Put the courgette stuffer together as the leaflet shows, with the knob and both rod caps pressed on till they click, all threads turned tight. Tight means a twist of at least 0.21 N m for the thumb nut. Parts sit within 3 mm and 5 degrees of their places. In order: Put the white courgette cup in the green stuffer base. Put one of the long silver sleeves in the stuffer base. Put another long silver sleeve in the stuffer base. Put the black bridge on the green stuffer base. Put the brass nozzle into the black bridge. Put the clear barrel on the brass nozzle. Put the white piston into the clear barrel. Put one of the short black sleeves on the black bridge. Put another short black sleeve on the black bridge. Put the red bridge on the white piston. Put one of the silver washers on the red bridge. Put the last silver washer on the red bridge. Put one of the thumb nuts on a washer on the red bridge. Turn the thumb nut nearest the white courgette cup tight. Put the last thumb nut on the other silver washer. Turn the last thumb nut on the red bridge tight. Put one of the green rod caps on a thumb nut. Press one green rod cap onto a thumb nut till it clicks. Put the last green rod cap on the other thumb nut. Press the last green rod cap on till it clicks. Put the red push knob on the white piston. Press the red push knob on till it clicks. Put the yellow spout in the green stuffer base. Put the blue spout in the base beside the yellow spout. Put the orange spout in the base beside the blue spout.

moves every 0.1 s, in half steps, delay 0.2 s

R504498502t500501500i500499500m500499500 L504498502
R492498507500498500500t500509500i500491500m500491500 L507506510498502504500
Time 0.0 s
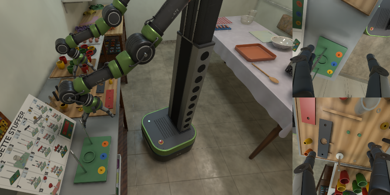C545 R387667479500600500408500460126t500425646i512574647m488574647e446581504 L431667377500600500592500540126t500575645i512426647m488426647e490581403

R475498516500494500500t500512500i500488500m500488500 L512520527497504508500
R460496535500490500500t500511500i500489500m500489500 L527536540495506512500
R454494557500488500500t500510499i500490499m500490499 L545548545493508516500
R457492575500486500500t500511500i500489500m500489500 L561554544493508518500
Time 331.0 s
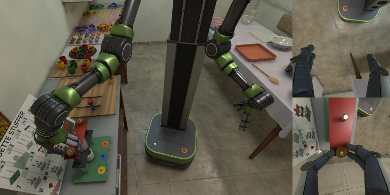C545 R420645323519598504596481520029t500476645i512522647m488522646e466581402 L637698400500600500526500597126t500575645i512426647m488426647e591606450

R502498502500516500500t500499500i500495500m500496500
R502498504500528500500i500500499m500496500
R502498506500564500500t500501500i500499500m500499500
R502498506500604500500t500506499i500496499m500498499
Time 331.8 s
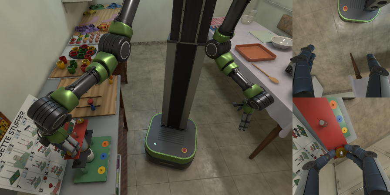C545 R421645324518598492590480460021t500479645i512516646m488518647e465578399 L637698400500600500526500597126t500575645i512426647m488426647e591606450

R506496506502652500500
R506496506502652500500
R506496504502652500500
R506496504502652500500
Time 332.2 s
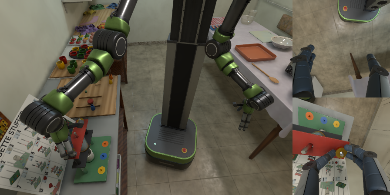C545 R421645324506598481529480407020t500479645i512515646m488518646e462572395 L637698400500600500526500597126t500575645i512426647m488426647e591606450

R506496504502652498500
R506496502500652498500
R506496502500652498500
R506496502500652498500
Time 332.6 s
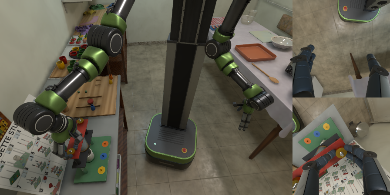C545 R421645324489598483449480416020t500479645i512515646m488518646e459567393 L637698400500600500526500597126t500575645i512426647m488426647e591606450

R506496500500652498500
R506498500500652498500
R504498498500652498500
R504496498498652498500
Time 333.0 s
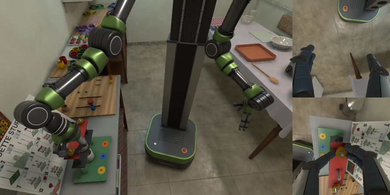C545 R421646323480598499402480493020t500479645i512516646m488518646e458572397 L637698400500600500526500597126t500575645i512426647m488426647e591606450

R502496500498652500500
R502496500498654500500
R500498500498654500500
R500498500498652500500
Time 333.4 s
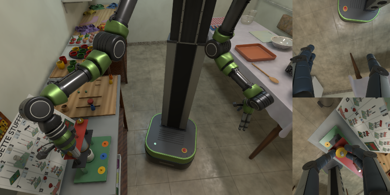C545 R421646323485598513424480561020t500480645i512516646m488518646e460577401 L637698400500600500526500597126t500575645i512426647m488426647e591606450

R500498502498652502500
R500496502498644502500
R500496500498604502500
R502496500498560502500
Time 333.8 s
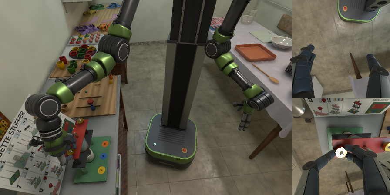C545 R421646323500598520496480598020t500479645i512516646m488517646e463582404 L637697400500600500526500597126t500575645i512426647m488426647e591606450

R502496500
hold
hold
hold
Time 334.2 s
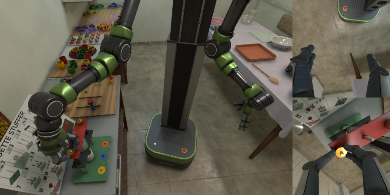C545 R421646323507598518531481593020t500479645i512516646m488517646e464583405 L637697400500600500526500597126t500575645i512426647m488426647e591606450

hold
R502496500500498502500t500505499i500496499m500496499
R502496500500494502500t500499500i500499500m500499500
R504496500500486502500t500498500i500501500m500501500
R504496500500470502500t500497500i500503500m500502500
R504498502502432502500t500497500i500503500m500503500
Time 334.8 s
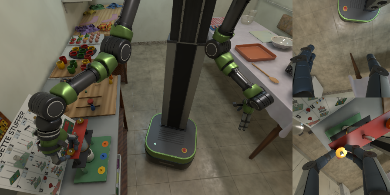C545 R421646323507598518531481593021t500479645i512516647m488518647e464583405 L637697400500600500526500597126t500575645i512426647m488426647e591606450

R504496502502394502500
R504496502500368502500t500500499i500501499
R506496502498356500500t500501500
R506498504498350500500m500502500
